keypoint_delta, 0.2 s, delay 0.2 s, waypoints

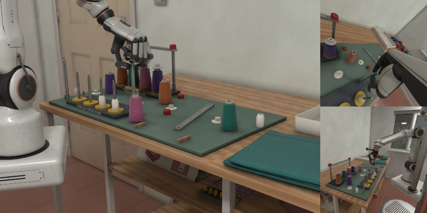R -107 298 1492, -1 100 -2, 99 1 -17, 4, tips 25 48 155, 26 85 157, 9 62 105, -14 57 94, -30 56 84. Base. Camera 466, -1 28 96, 100 3 0

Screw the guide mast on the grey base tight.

R500499499508501495499500511t501499500i500500500m500500500r500501499l500500500 B500500500
